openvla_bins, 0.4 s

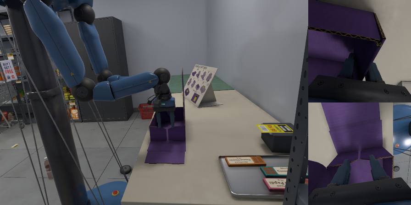R 56 102 819, 11 95 28, -98 5 19, 49. L 109 76 1056, 46 87 18, 17 -29 94, 30. Base. Camera 1222, -9 -95 -28

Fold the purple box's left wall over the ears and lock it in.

128 128 128 128 128 128 136 129 134 132 128 129 128 43 128 128 128
